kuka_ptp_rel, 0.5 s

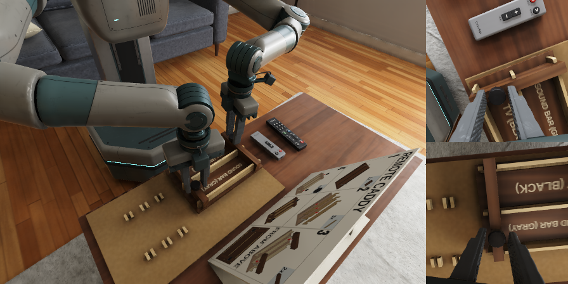R joints 83 28 -97 90 -96 79 -103, 638 -126 496, -1 0 -100, 23 97 0, 36. L joints 69 26 -80 104 -108 95 153, 563 75 499, 0 0 -100, 98 -22 0, 35. Torso joints 359. Camera 915 -307 1014, -52 44 -73, 62 79 3

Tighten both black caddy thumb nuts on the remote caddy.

R: PTP_REL {A1 -0.17, A2 0.09, A3 0.26, A4 0.14, A5 -0.11, A6 0.19, A7 6.08}
R: GRIP(0.0)
L: PTP_REL {A1 0.49, A2 0.00, A3 -0.61, A4 -0.11, A5 0.44, A6 -0.53, A7 -5.91}
L: GRIP(0.4)
